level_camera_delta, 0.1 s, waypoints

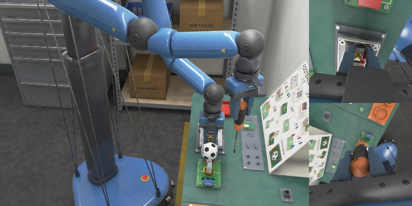R 234 659 826, 0 100 -1, -91 0 -41, 33. L 198 992 1079, 0 100 0, -99 0 15, 27. Base. Camera 1045, -2 60 80, 100 3 0

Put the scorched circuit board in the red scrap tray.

R500500500500500500467 L500515500499500500500 B500500500
